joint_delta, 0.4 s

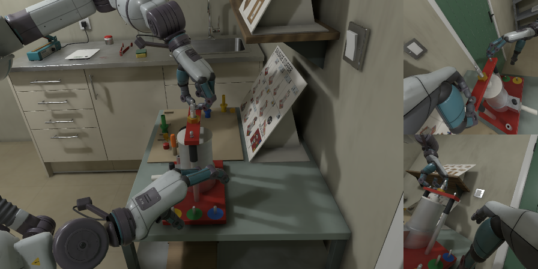R joints 85 67 -68 104 37 1 48, 822 -255 974, 54 51 -67, 63 28 72, 119, tips 21 -14 152, 30 130 154, 6 130 154. L joints 140 34 -109 95 91 -47 24, 817 16 1065, 1 0 -100, -77 63 -1, 7, tips 24 -37 132, 27 -74 134, 9 -55 84. Torso joints 408. Base. Camera 875 -734 1419, -6 86 -51, 100 4 -6

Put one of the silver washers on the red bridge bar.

Rt500500500i500500500m500500500 L502504500506498499502503t500499500i499494502m500500500 B500500500
